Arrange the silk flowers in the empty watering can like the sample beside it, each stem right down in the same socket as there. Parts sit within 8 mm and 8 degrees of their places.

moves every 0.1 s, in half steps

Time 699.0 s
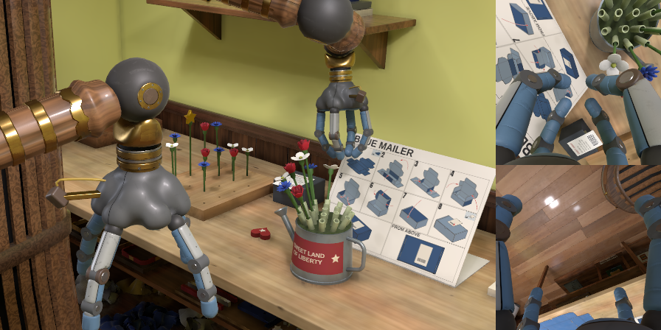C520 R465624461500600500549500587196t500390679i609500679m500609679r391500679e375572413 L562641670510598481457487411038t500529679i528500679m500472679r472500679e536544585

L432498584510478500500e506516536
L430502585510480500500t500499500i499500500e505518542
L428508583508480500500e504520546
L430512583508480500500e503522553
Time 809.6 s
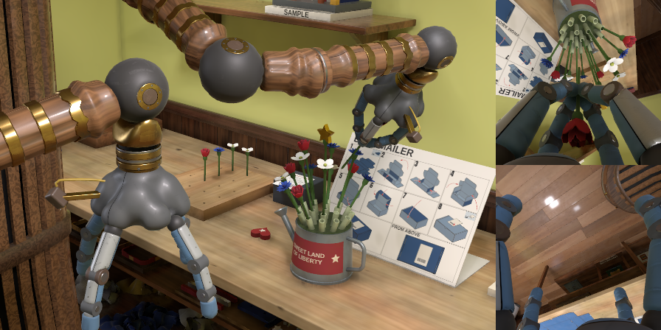C520 R465624461500600500549500587196t500390679i609500679m500609679r391500679e375573413 L567616607468580551446529421000t500510679i510500679m500491680r490500679e492562532

L492594481494502499500e488534511
L489586496493502497500e488532511
L487568507e490526510
L488546513496502499500
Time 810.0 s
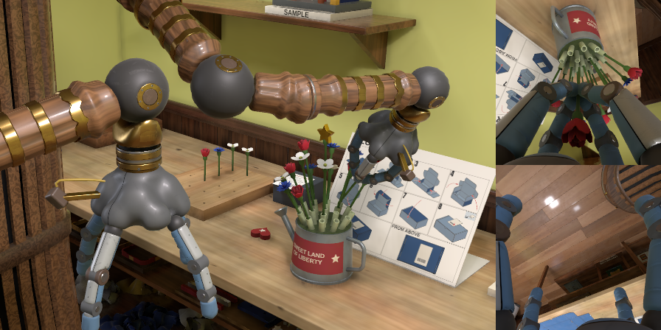C520 R465624461500600500549500587196t500390679i609500679m500609679r391500679e375572413 L565635604469582549445527421000t500510679i510500679m500491680r490500679e488569534

L494524510
hold
hold
hold
hold
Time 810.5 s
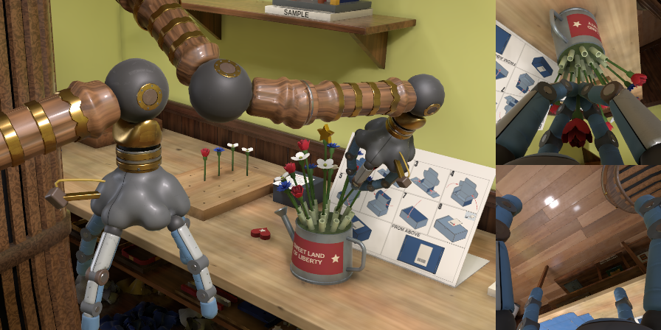C520 R465624461500600500549500587196t500390679i609500679m500609679r391500679e375572413 L564638605470582548445526421000t500510679i510500679m500491680r490500679e488570535

hold
L499500506
hold
hold
hold
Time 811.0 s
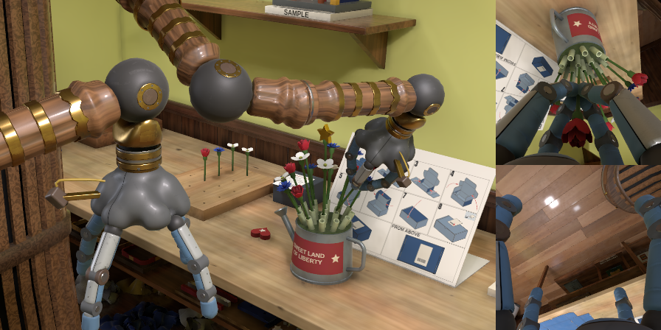C520 R465624461500600500549500587196t500390679i609500679m500609679r391500679e375572413 L564638606470582548445526421000t500510679i510500679m500491680r490500679e488570535

L498506502500502498500
L497512503502502498500
L495514505502502498500
L497512507
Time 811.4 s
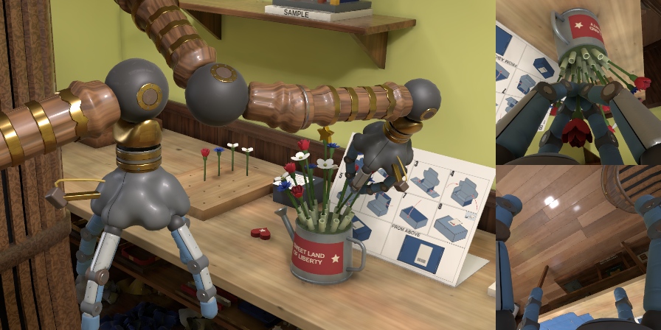C520 R465624461500600500549500587196t500390679i609500679m500609679r391500679e375572413 L564640606472582549444528422000t500510679i510500679m500491680r490500679e486572535

L497508507
L496506509
L493500514
L492494518
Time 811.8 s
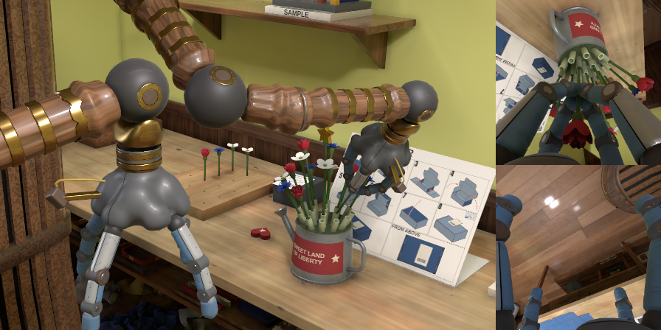C520 R465624461500600500549500587196t500390679i609500679m500609679r391500679e375572413 L563641608472582549444528422000t500510679i510500679m500491680r490500679e486573535

L491492523
L489492527500500502500
L487496527
L487500527e505502503
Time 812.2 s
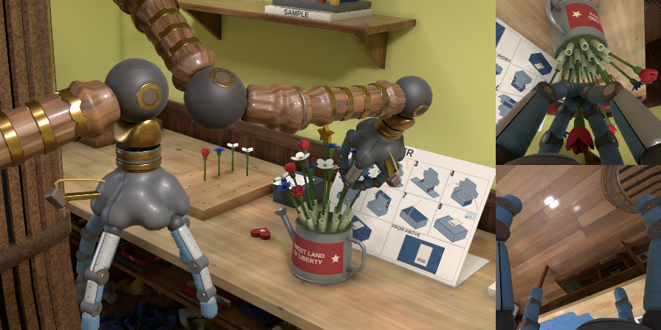C520 R465624461500600500549500587196t500390679i609500679m500609679r391500679e375572413 L561640613471582549444527422000t500510679i510500679m499491680r490500679e486574536

L487502527502500502500e505502503
L489504525
L490512521502500502500
L491516516502498502500t500493496i492500496m499510494r509500495
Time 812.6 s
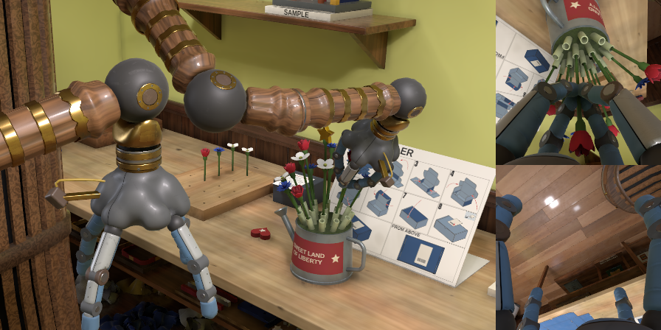C520 R465624461500600500549500587196t500390679i609500679m500609679r391500679e375573413 L559642617470581550444528422000t500510679i510500679m499490680r490500679e486575537

L494512510
Li493500496r510500494
Li493501496m501512493r512500493
Lt500493496i492501495m501513492r513501492
Lt500494497i493501496m501511494r510501494
Lt500498499i498500499m500504498r503500498
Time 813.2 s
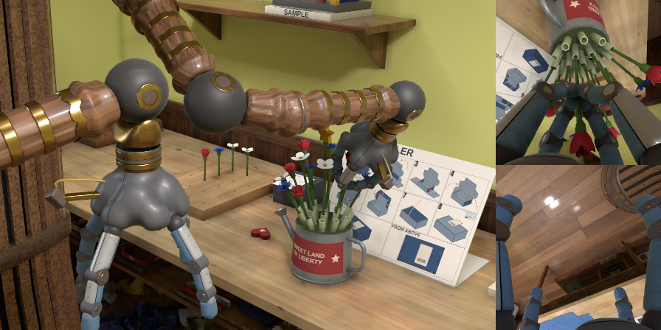C520 R465624461500600500549500587196t500390679i609500679m500609679r391500679e375573413 L558643617470581550444528422000t500509679i510499678m499490680r489500679e486576537

Lt500501500i501500500m500499500r499500500
Lt500501500m500499500r499500500
Lt500502500i502500500m500498500r498500500
Lt500503500i503500500m500498500r498500500
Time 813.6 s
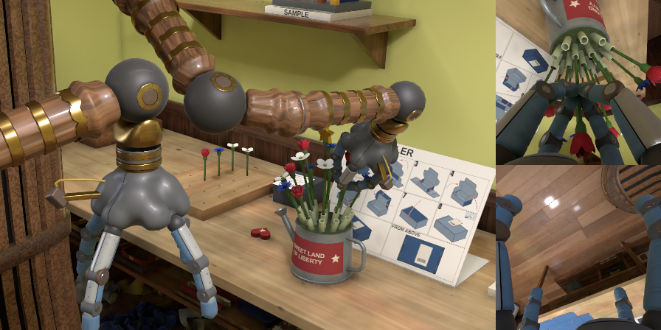C520 R465624461500600500549500587196t500390679i609500679m500609679r391500679e375573413 L558643617470581550444528422004t500511679i511499678m498487681r487499680e486576537

Lt500506499i506500500m500493499r494500499
Lt500509500i510501500m501491499r492500499
Li507501501m501493499r494500499
hold
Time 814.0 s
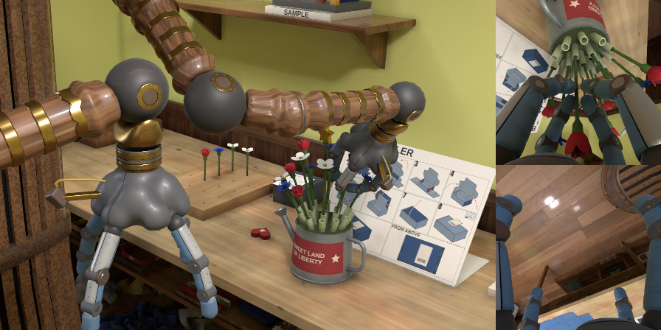C520 R465624461500600500549500587196t500390679i609500679m500609679r391500679e375573413 L558643617470581551444528422020t500520679i519500678m499480679r480499679e486576537

Lm501499500
Li501500500
hold
hold
L507502484
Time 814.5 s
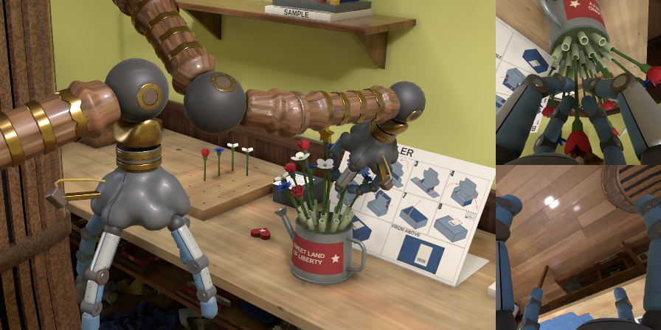C520 R465624461500600500549500587196t500390679i609500679m500609679r391500679e375573413 L558643617470581551444528422022t500521679i521500679m500479679r479499679e486576537

L513502466
L513500456
L512500452
L514498452
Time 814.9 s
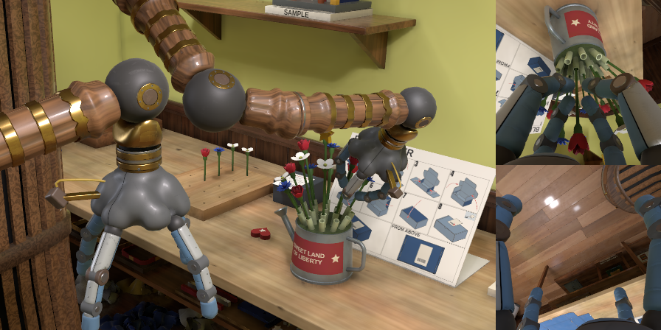C520 R465624461500600500549500587196t500390679i609500679m500609679r391500679e375573413 L562643607470581551444528422022t500521679i521500679m500479679r479499679e485575536

L517492453500498500500t500502500i502500500m500498500r498501500
L521464467498492498500e527464494
L528434486497484495500t500503500i503500500m500497500r497500500e542448495
L529416510496482493500i503500500r497500500e547446500
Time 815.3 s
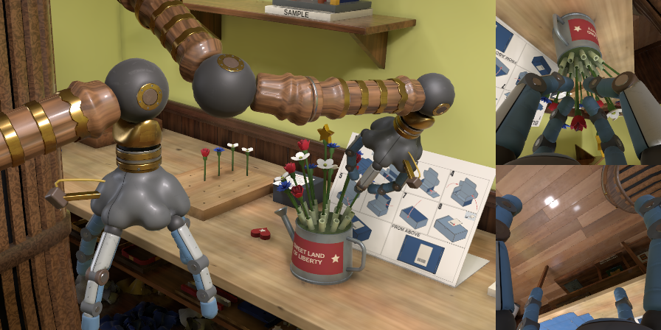C520 R465624461500600500549500587196t500390679i609500679m500609679r391500679e375572413 L567633600468582547451529417027t500524679i523500679m500477679r477500679e490568534

L525414531498484492500t500502500i503500500m500497500r497500500e546454506
L518424555498486492500t500503500i503500500m500497500r497500500e544464513
L509436572498488492500i503500500m500497500r497500500e541472518
L501454588498490490500t500503500i503500500m500497500r497500500e537482521
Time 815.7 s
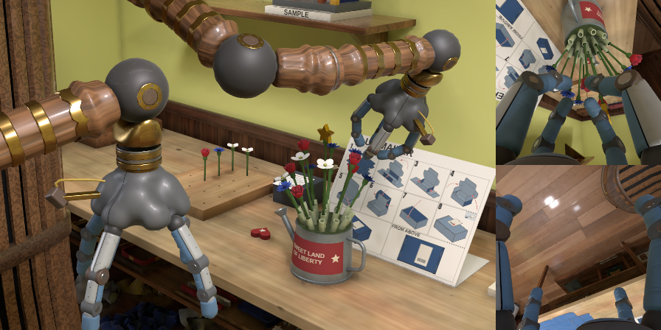C520 R465624461500600500549500587196t500390679i609500679m500609679r391500679e375572413 L571618612468585543462530412033t500527679i527500679m500474679r474500678e498559536

L493468600498490490500t500503500i503500500m500497500r497500500
L485480603498492490500t500503500i503500500m500497500r497500500
L480490607499492488500i503500500m500497500r497500500
L472504606499492488500t500502500m500497500e523512530
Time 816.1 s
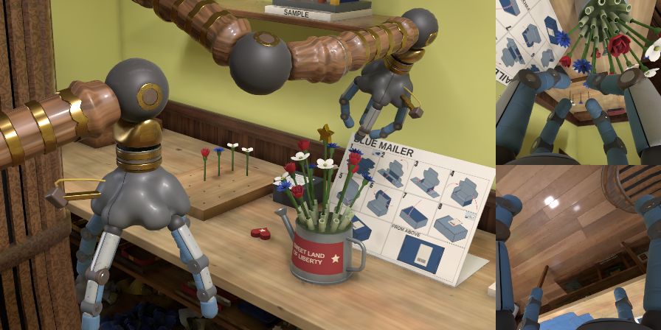C520 R465624461500600500549500587196t500390679i609500679m500609679r391500679e375573413 L567614635473588539471531410040t500530679i530500678m500470679r470500678e505559542

L466512606500494490500t500503500i503500500m500497500r497500500e521512530
L463516602500496490500e519518533
L458522599499494488500t500503500i503500500m500497500r497500500e517522533
L458526597499494488500e518522535
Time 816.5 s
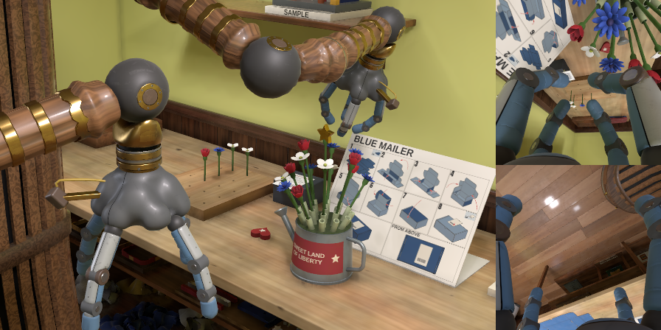C520 R465624461500600500549500587196t500390679i609500679m500609679r391500679e375573413 L559619657479591537478532408046t500533679i533500678m500467679r467500678e509563549

L455526596500496490500
L453528594500498490500
L451530595500498490500
L450532593500496490500e518522547
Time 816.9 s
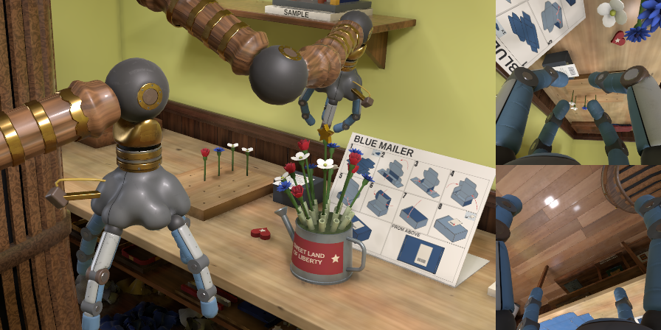C520 R465624461500600500549500587196t500390679i609500679m500609679r391500679e375573413 L549626677485592536482533407048t500534679i534500679m500466679r467500678e514568559

L448532591500496490500e521518551
L448532589498498490500
L448534589497498488500
L446534589499498488500
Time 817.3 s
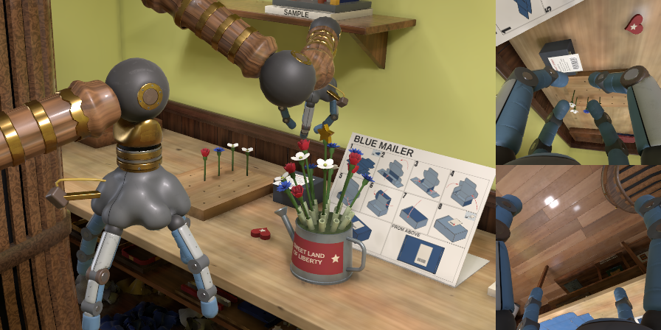C520 R466624461500600500549500587196t500390679i609500679m500609679r391500679e375573413 L539633697491594534487532406048t500534679i534500679m500466679r466500678e519573572

L445534588500498490500
L443534586498498492500e516520572
L445534588498498490500
L445536588498498490500
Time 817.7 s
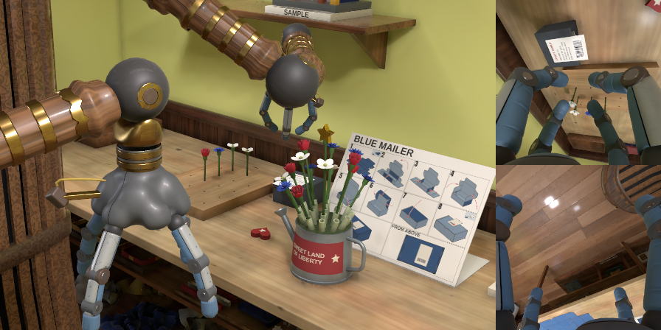C520 R466624461500600500549500587196t500390679i609500679m500609679r391500679e375573413 L527641716497595532491531405048t500534679i534500679m500466679r466500678e522578588

L443538586498498490500
L442536584498498490500e502518585
L442536584496500493500e501514590
L445536586496500493500
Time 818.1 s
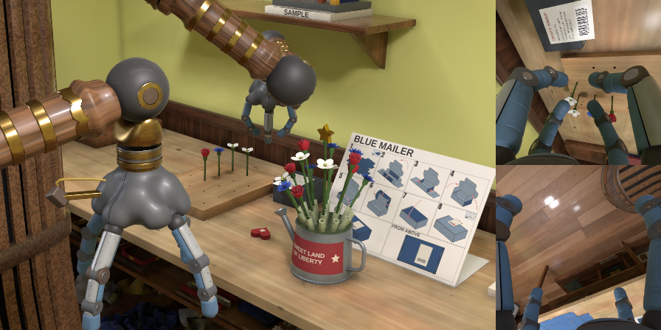C520 R466624461500600500549500587196t500390679i609500679m500609679r391500679e375572413 L515650735502596529494529404048t500534679i534500679m500466679r466500678e523582609

L445536586496498493500
L445534586494498493500
L445532588494498493500e484502606
L448530589492498493500e481494611
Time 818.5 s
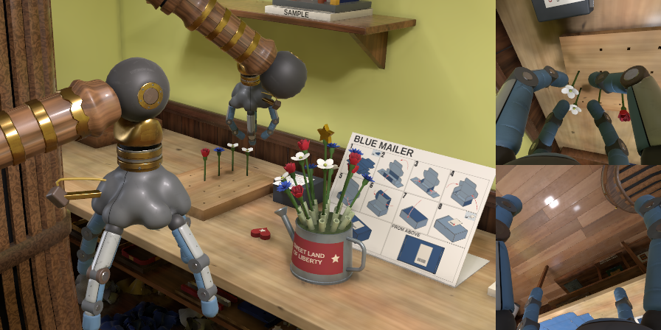C520 R466624462500600500549500587196t500390679i609500679m500609679r391500679e375572413 L503658754506597524497524403048t500534679i534500679m500466679r466500678e520584633

L448526589491500496500e474490616
L452520588487500499500e468484619
L455518585486498501500e463478621
L462516578482498504500
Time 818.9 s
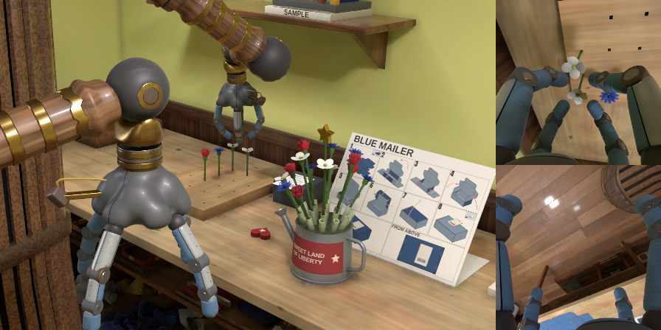C520 R466624462500600500549500587196t500390679i609500679m500609679r391500679e375573413 L493663773506599513498513401048t500534679i534500679m500466679r466500678e512580661

L468512568479498507500
L480510547479498509500
L489508523483498508500
L497502505491500504500
